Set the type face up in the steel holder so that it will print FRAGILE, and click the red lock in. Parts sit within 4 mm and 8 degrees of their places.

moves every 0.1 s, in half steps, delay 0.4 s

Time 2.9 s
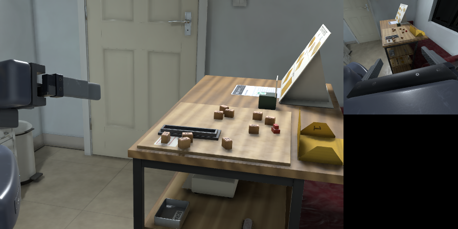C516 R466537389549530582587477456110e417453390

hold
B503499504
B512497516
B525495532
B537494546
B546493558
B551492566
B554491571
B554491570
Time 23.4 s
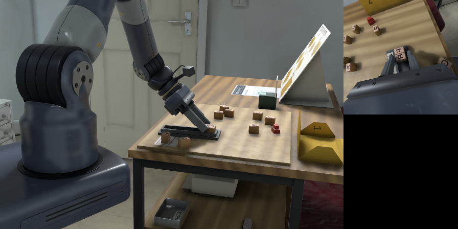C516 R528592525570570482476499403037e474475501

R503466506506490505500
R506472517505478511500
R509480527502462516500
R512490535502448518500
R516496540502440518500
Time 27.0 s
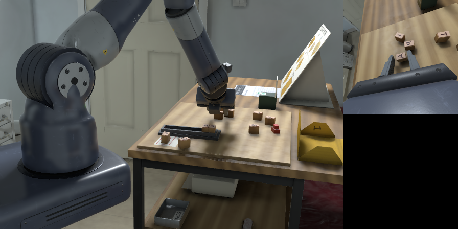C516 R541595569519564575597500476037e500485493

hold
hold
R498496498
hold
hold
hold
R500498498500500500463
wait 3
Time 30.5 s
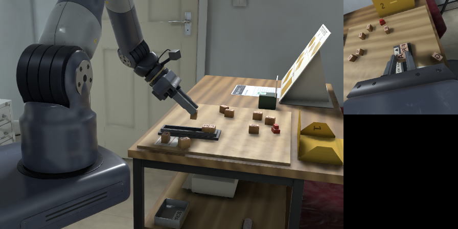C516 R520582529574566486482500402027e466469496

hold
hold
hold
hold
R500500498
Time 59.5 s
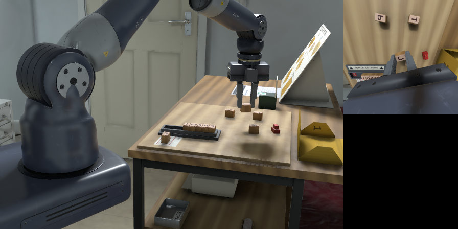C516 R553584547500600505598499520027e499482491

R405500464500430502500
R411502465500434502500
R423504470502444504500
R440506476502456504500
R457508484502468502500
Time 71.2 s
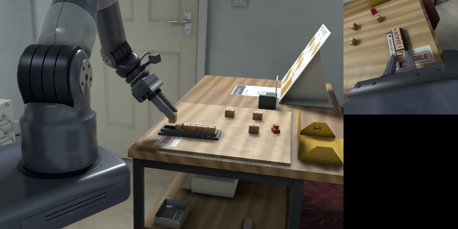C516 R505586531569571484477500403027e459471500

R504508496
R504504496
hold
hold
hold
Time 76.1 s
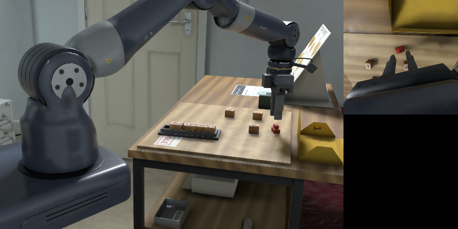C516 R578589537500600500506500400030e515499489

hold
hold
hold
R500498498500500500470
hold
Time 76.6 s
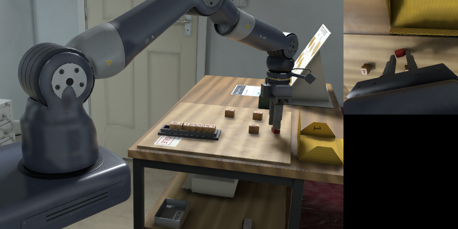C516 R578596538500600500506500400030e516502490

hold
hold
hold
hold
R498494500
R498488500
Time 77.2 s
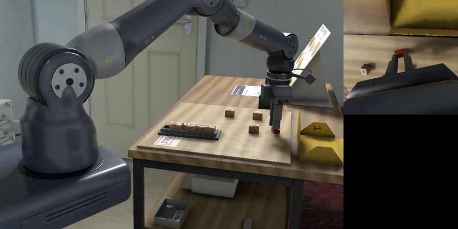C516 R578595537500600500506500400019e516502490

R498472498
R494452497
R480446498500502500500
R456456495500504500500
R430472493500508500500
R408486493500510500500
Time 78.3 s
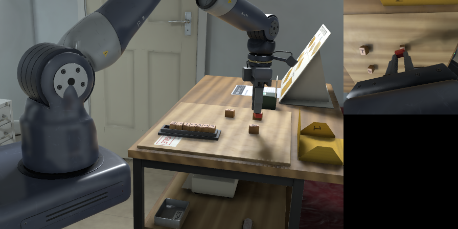C516 R561584536500600500499500400019e506486488

R392498491500510502500
R392500493500512502500
R394500493500512500500
R402502492500510500500
R416504491500508502500
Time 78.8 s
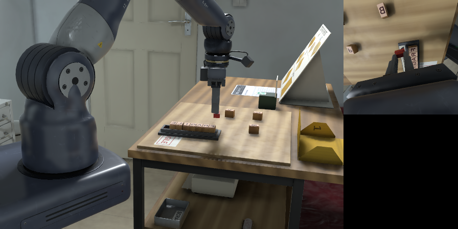C516 R528583534500600500488500401019e487469485

R432506493500508502500
R452508495
R470506497500502500500
R484504498500502500500
hold
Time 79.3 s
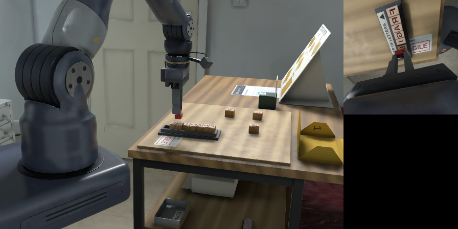C516 R505584533500600500479500402019e477464483

hold
R500498498
hold
hold
hold
hold
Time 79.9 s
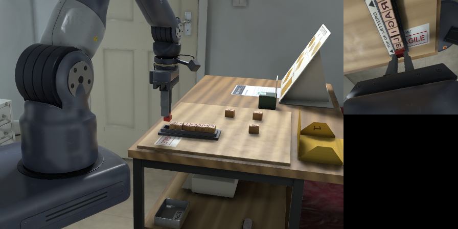C516 R500586533500600500477500403019e473463484

R502500498
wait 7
R498498498
R496502498
R496506498
R498514498
R500518498
R502516498
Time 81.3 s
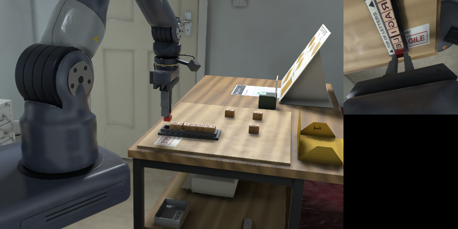C516 R500586532500600500477500403019e473463484

R502514496
R502512498
R502512498
R500514498
R500514498
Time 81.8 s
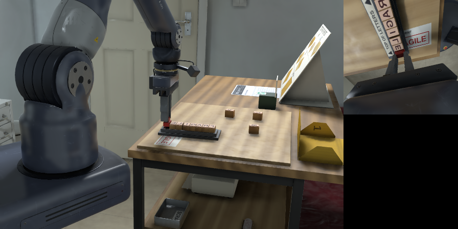C516 R500590532500600500477500403019e475464486

R500510498
R500506498
hold
hold
R500510498
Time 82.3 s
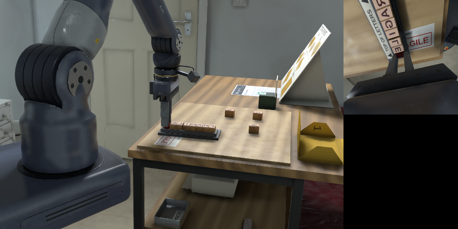C516 R500593532500600500477500403019e476466488

R500514498
R500522498
R500530498
R500532498498500502500
R500532498
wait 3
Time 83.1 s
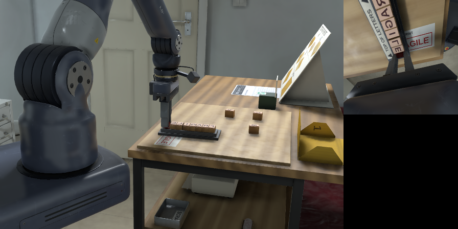C516 R500594533501600500477500403019e476467489

R498526498
R500522498
R500514498
R500506498
R500500498
R500496498
hold
R500494498
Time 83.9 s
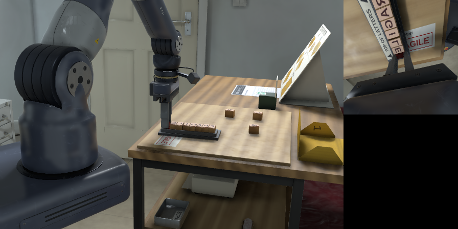C516 R500594533500600500477500403019e476467489

hold
hold
hold
hold
hold
R500498498
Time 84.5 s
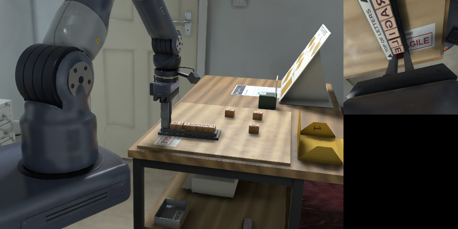C516 R500594533500600500477500403019e476467489

R500500498500500500513
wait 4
R500494498
R500486498
R500466498
R497444494500500500538
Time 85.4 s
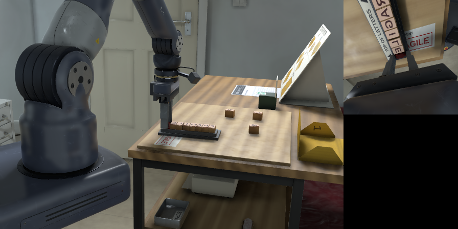C516 R500594533500600500477499403032e476467489

R490430479
R482428464
R475428451
R473438449
R480456460
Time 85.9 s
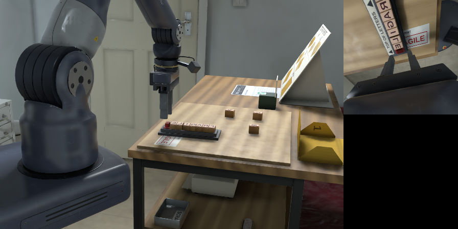C516 R499583531500600500477500403047e472461481

R488478477
R495492489
hold
hold
hold
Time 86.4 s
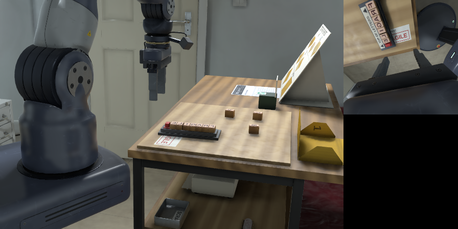C516 R493569521500600500477500403070e464453466

hold
hold
hold
hold
hold
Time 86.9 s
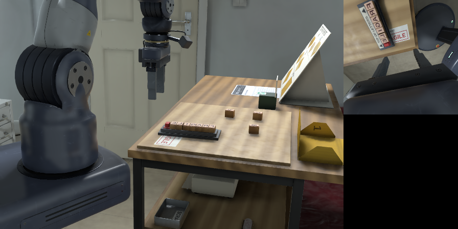C516 R493569520500600499477499403070e464453466

hold
hold
hold
hold
hold
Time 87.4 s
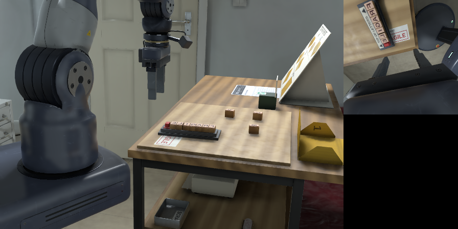C516 R493569520500600499477499403070e464453466

done
